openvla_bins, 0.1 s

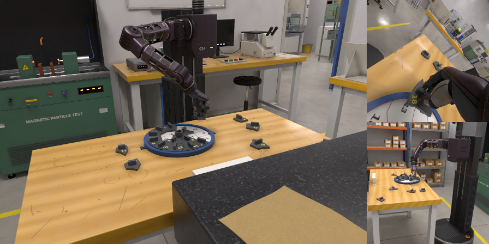R 76 -40 1220, 1 96 27, 96 -9 27, 5, tips 13 29 105, 20 47 106, 5 47 105, -8 34 48, -18 34 44. Base. Camera 497, -3 -93 -36

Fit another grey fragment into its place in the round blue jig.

114 127 130 125 145 134 0 128 128 128 128 128 128 128 128 128 128 128 128 128 128 128 128 128 128
